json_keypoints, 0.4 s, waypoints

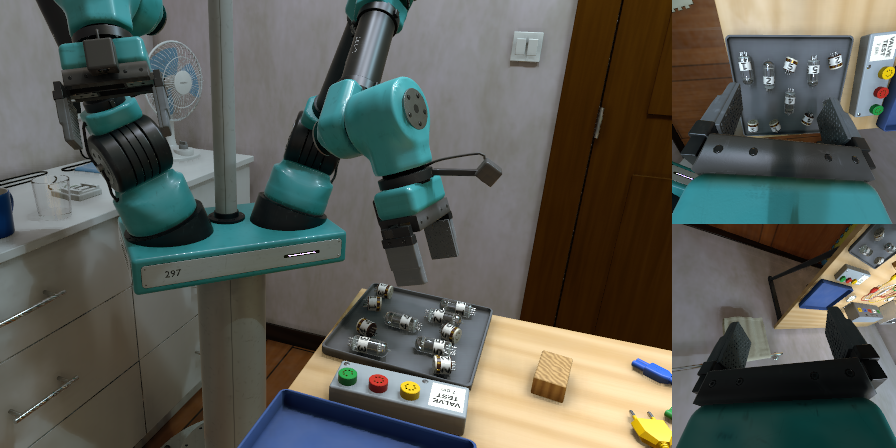R 481 -264 1138, 48 4 -87, 18 97 14, 94. L 671 72 989, 32 19 -93, 50 -86 0, 94. Camera 1161 -317 1253, -84 43 -34, 45 89 4
{"right": {"points": [423.3, -268.4, 1242.5, 470.8, -319.4, 1129.4, 491.8, -208.6, 1145.7]}, "left": {"points": [632.9, 49.2, 1100.2, 700.0, 22.7, 988.6, 642.6, 121.2, 989.0]}}

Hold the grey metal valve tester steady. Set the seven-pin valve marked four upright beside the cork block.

{"right": {"points": [440.2, -265.8, 1235.6, 483.7, -292.9, 1120.1, 504.0, -218.5, 1137.3]}, "left": {"points": [630.0, 40.2, 1093.7, 687.9, 43.8, 984.0, 654.7, 97.7, 986.6]}}
